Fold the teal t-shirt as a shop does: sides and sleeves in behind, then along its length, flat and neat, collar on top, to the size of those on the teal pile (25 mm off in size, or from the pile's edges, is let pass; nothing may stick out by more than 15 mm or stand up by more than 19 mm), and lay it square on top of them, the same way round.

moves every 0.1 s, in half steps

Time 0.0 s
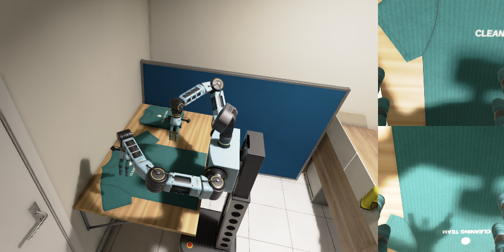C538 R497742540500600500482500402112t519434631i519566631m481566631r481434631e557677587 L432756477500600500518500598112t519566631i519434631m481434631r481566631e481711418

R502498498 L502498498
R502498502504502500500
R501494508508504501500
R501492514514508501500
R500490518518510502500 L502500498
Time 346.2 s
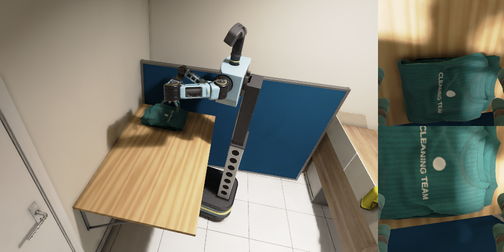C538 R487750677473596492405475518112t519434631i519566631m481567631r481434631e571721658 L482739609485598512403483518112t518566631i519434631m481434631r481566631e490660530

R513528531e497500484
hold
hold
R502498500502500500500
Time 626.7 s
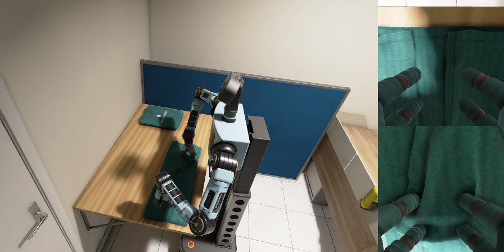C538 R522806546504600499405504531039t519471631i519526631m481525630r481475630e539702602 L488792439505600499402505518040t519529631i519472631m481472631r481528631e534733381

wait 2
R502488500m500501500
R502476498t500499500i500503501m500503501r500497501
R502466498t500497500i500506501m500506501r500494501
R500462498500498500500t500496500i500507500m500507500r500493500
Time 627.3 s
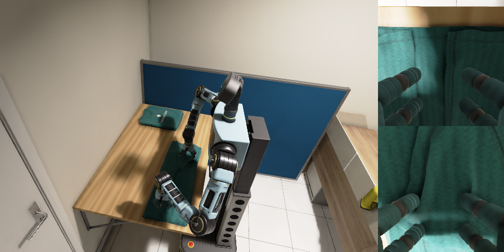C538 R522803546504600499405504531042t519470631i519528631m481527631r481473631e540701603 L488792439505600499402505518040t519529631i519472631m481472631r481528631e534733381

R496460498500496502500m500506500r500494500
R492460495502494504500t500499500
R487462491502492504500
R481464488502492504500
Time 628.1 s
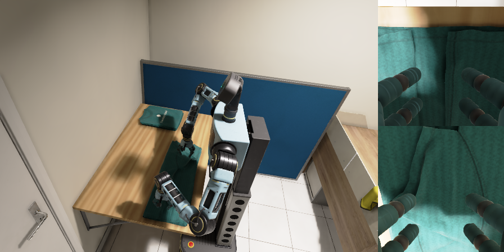C538 R517791543500600500403500525050t519467631i519533631m481533631r481467631e541697604 L487792439505600499402505518040t519529631i519472631m481472631r481528631e534733381

hold
hold
R496500506t500506500i500494500m500494500r500506500
R489502513500498500500t500512500i500488500m500488500r500512500
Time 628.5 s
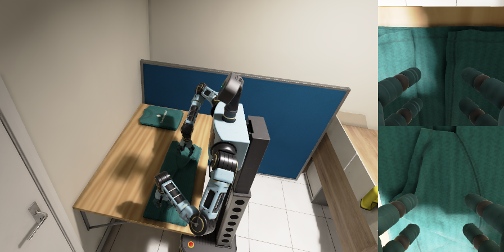C538 R516791544500600500403500525044t519470631i519531631m481531631r481469631e541697604 L488792439505600499402505518040t519529631i519472631m481472631r481528631e534733381

R480506522t500512500i500488500m500488500r500512500
R474508528t500512500i500488500m500488500r500512500e500490502
R467508533500496500500i500491500m500491500r500509500e500490502
R465508537t500508497i500488496m500488496r500512496e502488504
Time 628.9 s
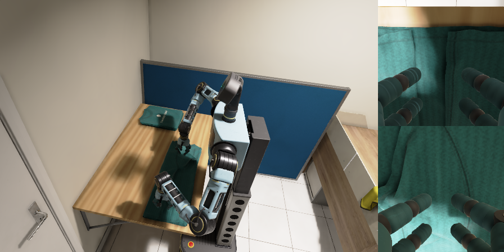C538 R511792548501600500403500523017t519484631i519517631m481517631r481483631e541696605 L488792439505600499402505518040t519529631i519472631m481472631r481528631e534733381

R463508539500496500500t500504500i500496500m500496500r500504500e500490502
R460510541500496502500t500507497i500490496m500490496r500510496
R460510541500496502500t500516493i500477488m500477488r500523488
R463510539500496502500t500502500i500496499m500495499r500505499
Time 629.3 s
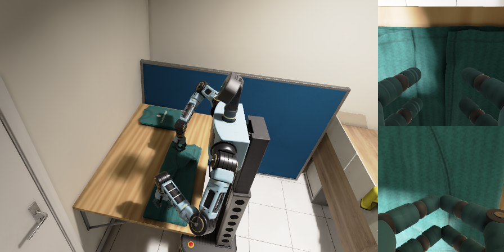C538 R504794555500600500402500521000t519493627i519505626m481506627r481494627e541695605 L488792439505600499402505518040t519529631i519472631m481472631r481528631e534733381

R465508537500496500500t500507498i500488495m500487495r500512495
R467508533500496500500t500495503i500506504m500505503r500495503
R472506528t500494502i500508504m500508503r500492503
R478504522r500493503
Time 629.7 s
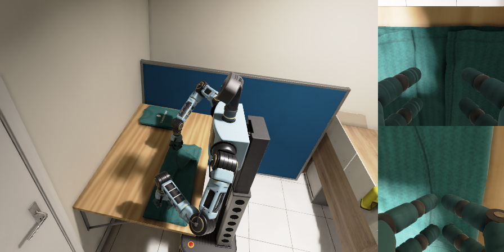C538 R498796561501600500402501519006t519488630i519510630m481510630r481489630e541694605 L488792439505600499402505518040t519529631i519472631m481472631r481528631e534733381

R489502515502498500500t500497501m500505502
Rm500501501
hold
hold
R501504506
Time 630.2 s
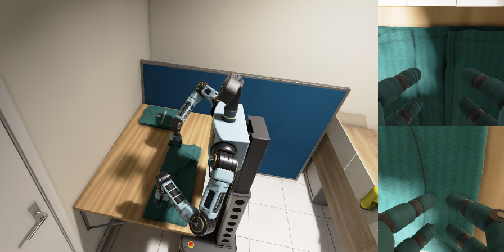C538 R497796563500600500402500518010t519486631i519513631m481513631r481487631e540694605 L488792439505600499402505518040t519529631i519472631m481472631r481528631e534733381

R501508512
R500512520
R500516522
R500518522
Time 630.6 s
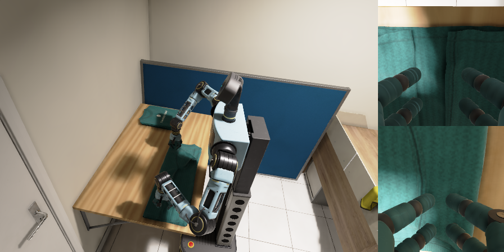C538 R497799566501600500402501518010t519486631i519513631m481513631r481487631e541695605 L488792439505600499402505518040t519529631i519472631m481472631r481528631e534733381

R500522522
R498522520
R498524518
R501524514
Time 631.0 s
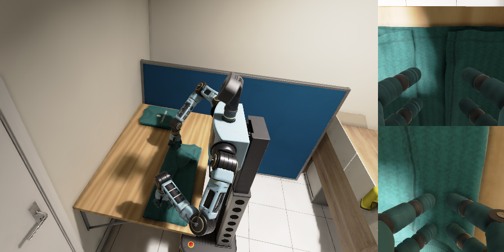C538 R496803569501600500402501518010t519486631i519513631m481513631r481487631e540696604 L488792439505600499402505518040t519529631i519472631m481472631r481528631e534733381

R501524510
R499524508
R499522506
R498514504
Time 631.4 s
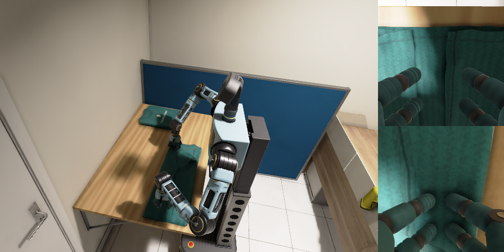C538 R496807571501600500402501518010t519486631i519513631m481513631r481487631e539697604 L488792439505600499402505518040t519529631i519472631m481472631r481528631e534733381

R496506502
R492500501
R492498503
R490498503
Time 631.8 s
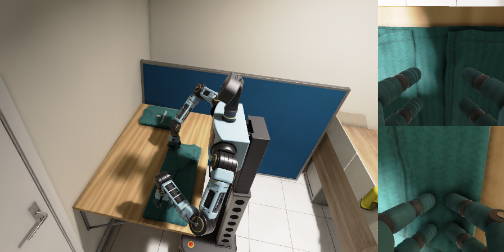C538 R495807571501600500402501518010t519486631i519513631m481513631r481487631e538698603 L488792439505600499402505518040t519529631i519472631m481472631r481528631e534733381

R490498503
R490500503
R492500501
hold
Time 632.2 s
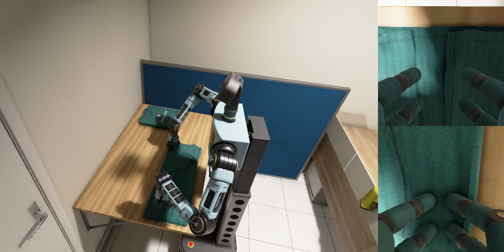C538 R493807572501600500402501518011t519486631i519513631m481513631r481487631e537698603 L488792439505600499402505518040t519529631i519472631m481472631r481528631e534733381

Rt500501500
hold
R502498500
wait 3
R498498500
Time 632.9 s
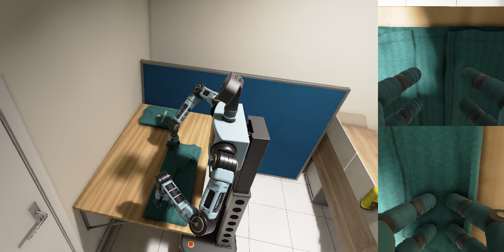C538 R493807572501600500402500518010t519487631i519513631m481513631r481487631e537698603 L488792439505600499402505518040t519529631i519472631m481472631r481528631e534733381

R496498502
R492498501
R492500503
R490500503
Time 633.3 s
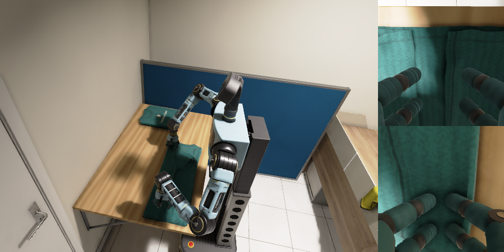C538 R491807573501600500402500518010t519487631i519513631m481513631r481487631e537698602 L488792439505600499402505518040t519529631i519472631m481472631r481528631e534733381

R492500503
R492498501
R492496501e490494497
R494486501
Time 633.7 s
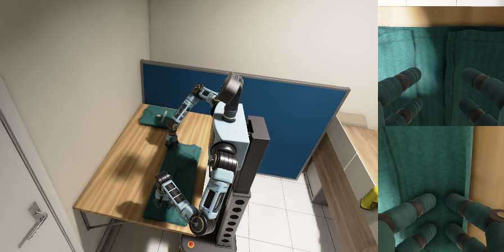C538 R490807573501600500402501518010t519487631i519513631m481513631r481487631e536698602 L488792439505600499402505518040t519529631i519472631m481472631r481528631e534733381

R496472500
R500462498500496500500
R502458496500494500500
R503456490500488500500
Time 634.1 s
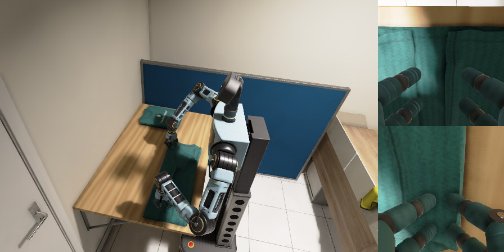C538 R489802573500600500401500516010t519487631i519513631m481513631r481487631e537696603 L488792439505600499402505518040t519529631i519472631m481472631r481528631e534733381

R504456482500486500500
R502458472500484500500
R503460466500482500500
R505466464500484500500
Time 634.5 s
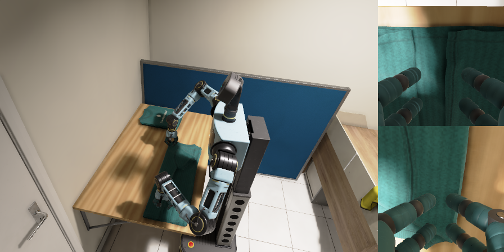C538 R489795569500600500400500507010t519487631i519513631m481513631r481487631e539693604 L488792439505600499402505518040t519529631i519472631m481472631r481528631e534733381

R505472464500486500500
R504482474
hold
R502496494500498500500
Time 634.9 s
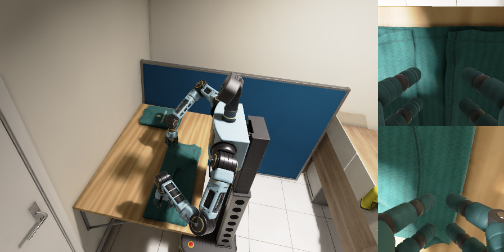C538 R490791565500600501400500501010t519487631i519513631m481513631r481487631e539693604 L488792439505600499402505518040t519529631i519472631m481472631r481528631e534733381

hold
hold
hold
R497492494500496500500t500488500i500512500m500512500r500488500 L503492506500496500500
R491484487500492500500t500485500i500515500m500515500r500485500 L505484514500490500500
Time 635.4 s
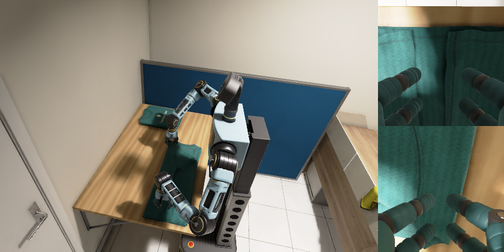C538 R490791564500600500400500500014t519485631i519515631m481515631r481485631e539693604 L488791439505600499402505517040t519529631i519472631m481472631r481528631e534733381

R486476479500488500500 L504476524500484502500
R482470474500484500500t500494500 L505470531500480502500
R478464472500482500500 L507466537500478502500e482508521
R476462470500480500500 L509462541500476500500e472502518
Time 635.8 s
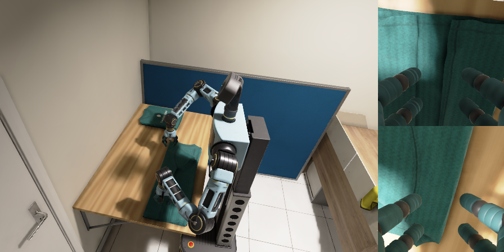C538 R487786560500600500400500491039t519472631i519527631m481527631r481472631e536692603 L488787444504600499400504507040t519529631i519472631m481472631r481528631e533735384

R475458466500478500500m500501500 L508458543500474500500e464498517
R473456464500476500500e469484487 L510456547500472500500e460496521
R471452459500474500500 L510452549500470502500e454492522
R469450459500472500500 L510450551500468502500e450488524
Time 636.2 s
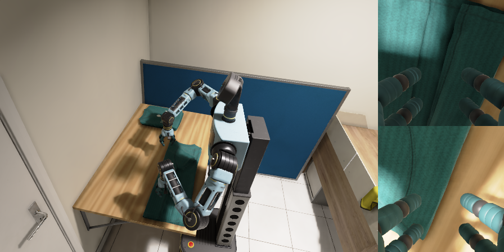C538 R482779555500600500402500478039t519472631i519528631m481528631r481472631e531690602 L489779452504600500401504490040t519529631i519472631m481472631r481528631e527735387

R468448455500472500500 L512448553500468502500e443484527
R468446455500470500500 L511446555500466500500e441482533
R466446455500470500500 L511444557500466500500e439478537
R466444455500470500500 L511444559500464500500e438476541
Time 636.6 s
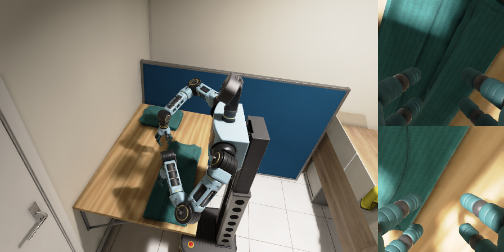C538 R476770547500600501408500461039t519472631i519528631m481528631r481472631e525687598 L491770462503600500404502471040t519529631i519472631m481472631r481528631e517732392

R466444453500470500500 L511444559500464500500e438472545
R466444453500470500500 L511444559500464502500e440468547
R466444453498470500500 L511444557500464502500e440462549
R468446455500470500500 L513444557500466502500e442458549
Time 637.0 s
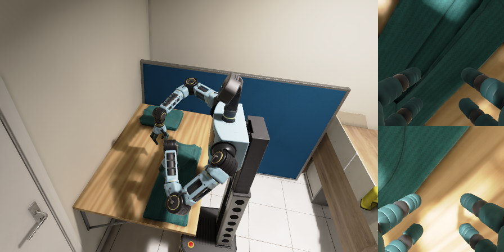C538 R470761539500600501416501445039t519472631i519528631m481528631r481472631e519684594 L492761472501600500413501451040t519529631i519472631m481472631r481528631e506727400

R468446455500472500500 L511446555500466500500e444454549
R468448457500472500500 L511448555500466500500e448450550
R469448457500472500500 L510450551500468500500e454450548
R471452459500474502500 L510450549500470500500e462454549
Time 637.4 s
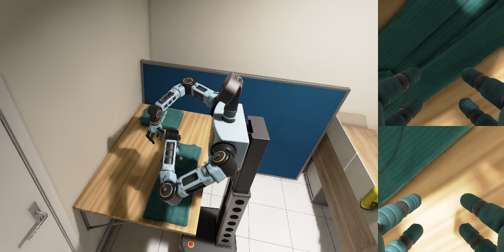C538 R464752532501600500427501432039t519472631i519528631m481528631r481472631e513681588 L494752482501600500424500435040t519529631i519472631m481472631r481528631e497718409

R475454462500476502500 L510454547502472502500e466454545
R475458466500478502500 L510458545502474502500e470454544
R479462468500480500500 L511462541500476502500e473452538
R480466470500482500500 L509464535500478500500e477452534
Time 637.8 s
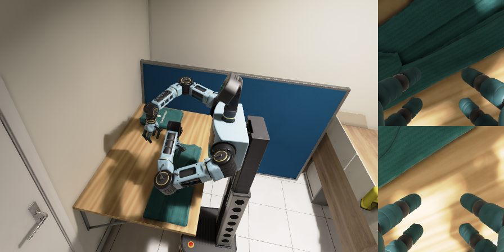C538 R459744526500600501437500422039t519472631i519528631m481528631r481472631e509678583 L495744490500600500436500423040t519529631i519472631m481472631r481528631e492710417

R482468474500484500500 L508468529500480500500e482458529
R486474479500486500500 L506474525502484500500e486464521
R491482485 L505484516502490500500e493480515
hold
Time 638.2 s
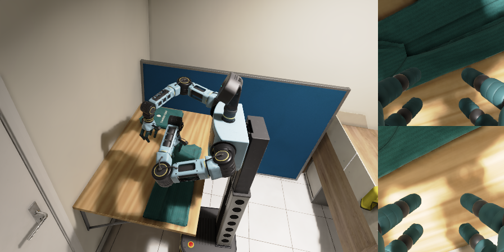C538 R456740522500600501444501417039t519472631i519528631m481528631r481472631e506676580 L496740495500600500444500417040t519529631i519472631m481472631r481528631e489704421

hold
L502498498500500500500
hold
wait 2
B500501501
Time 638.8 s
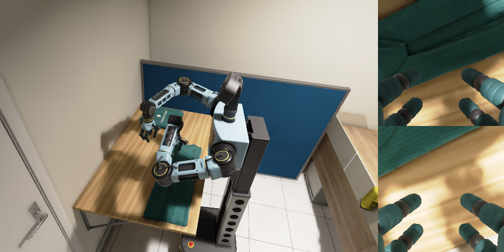C538 R456740522500600500444500417039t519472631i519528631m481528631r481472631e506676579 L496740495500600500444500417040t519529631i519472631m481472631r481528631e489704422

B498506509
B495516523
B491528539
B487538553
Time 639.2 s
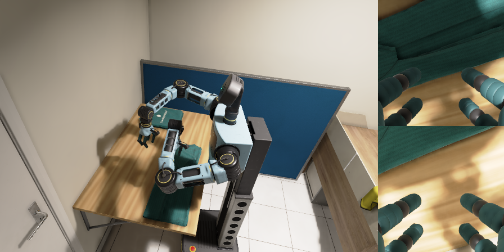C538 R455740505500600500451500413039t519472631i519528631m481528631r481472631e501676568 L497740481500600499451499413040t519529631i519472631m481472631r481528631e494704410

B484545563
B482549569
B481549570
B482547567
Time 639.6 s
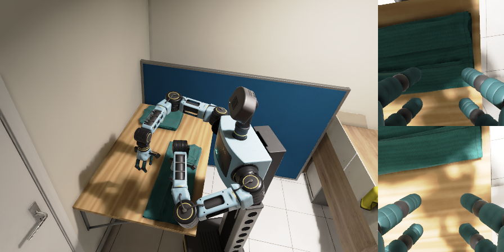C538 R460740458500600501469501405039t519472631i519528631m481528631r481472631e493676532 L506740443500600500470500405040t519529631i519472631m481472631r481528631e516704375

B485541560
B488533548
B492523533
B496512517
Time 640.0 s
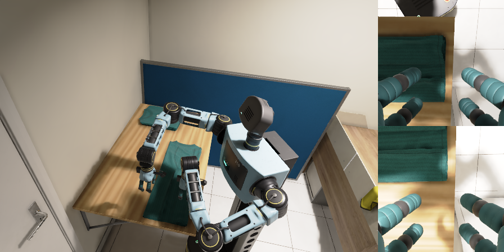C538 R468739430500600501482501402039t519472631i519528631m481528631r481472631e490676505 L516740421500600500482500402040t519529631i519472631m481472631r481528631e537704353

hold
hold
hold
hold
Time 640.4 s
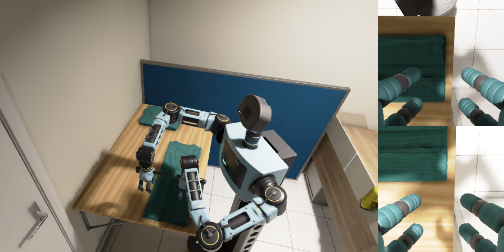C538 R467740432500600500482500402039t519472631i519528631m481528631r481472631e490676503 L515740423500600499482499402040t519529631i519472631m481472631r481528631e538704352

hold
hold
hold
hold
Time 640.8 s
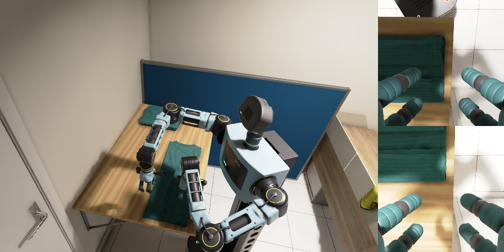C538 R468740430500600501482501402039t519472631i519528631m481528631r481472631e490676503 L515740421500600500482500402040t519529631i519472631m481472631r481528631e538704352

hold
R502502500 L502502500
R504510498e500514498 L504512498e500512500
R504524498e500526498 L504524498e500526500
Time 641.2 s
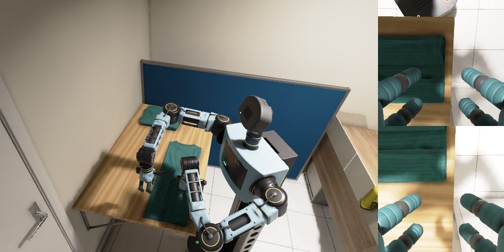C538 R468741431500600500482500402039t519472631i519528631m481528631r481472631e490677503 L515741422500600500482500402040t519529631i519472631m481472631r481528631e538704352

R504538498e500540498 L502538498e500540500
R502548500e500550498 L502548500e500548500
R502560500e498558496 L502560500e502556498
R502562500e498560498 L502562500e502558498
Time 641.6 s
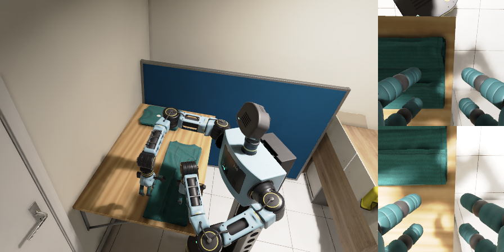C538 R468750431500600501482501402039t519472631i519528631m481528631r481472631e490685503 L515750422500600500482500402040t519529631i519472631m481472631r481528631e538712352

R502560500e498558496 L502560498e502556498
R502552498e500554498 L502552498e500552498
R502552498e500554498 L502554498e500554498
R502552498e500556498 L502554500e500556500
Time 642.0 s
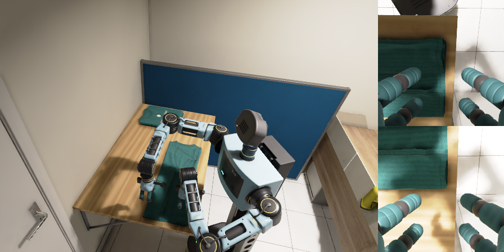C538 R468760430500600500482500402039t519472631i519528631m481528631r481472631e490694503 L515760422500600500482500402040t519529631i519472631m481472631r481528631e538721351

R502554500e500556498 L502556500e500556500
R502554500e500558498 L502554500e500556500
R504554500e500558498 L504554500e500556500
R504554500e500556498 L504554500e500556500
